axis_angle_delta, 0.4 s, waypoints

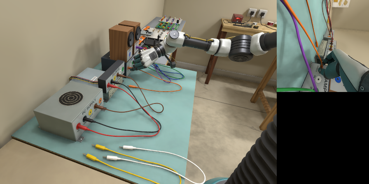R 591 -535 55, 76 -32 -57, 43 90 7, 0, tips 17 37 124, 16 56 126, 7 44 65, -10 41 57, -21 40 52. Base. Camera 677 228 464, -13 -80 -59, -99 11 6

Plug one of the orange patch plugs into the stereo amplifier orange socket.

position: 0.5 -0.4 0.0; rotation: -0.94 -0.33 -0.07 0.5; thumb: 0.2 2.9 -1.4; index: 0.6 -3.0 -1.6; middle: 0.0 0.1 -0.2; ring: 0.0 0.0 -0.1; little: 0.0 0.0 0.0
base: 0.1 0.0 0.0
